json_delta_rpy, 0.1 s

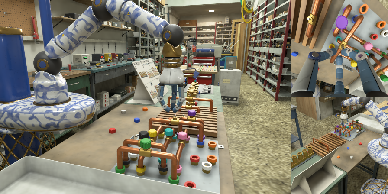R 609 -14 117, 2 0 -100, 1 -100 0, 13, tips 0 -17 147, 11 7 147, -12 7 147. Base. Camera 738 -719 338, -30 92 -24, 95 31 -1

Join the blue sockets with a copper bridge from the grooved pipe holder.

{"arm": {"position": {"x": -15.2, "y": 13.8, "z": -2.3}, "rotation": {"roll": 0.1, "pitch": 0.0, "yaw": 1.1}, "grip": 0.26}}
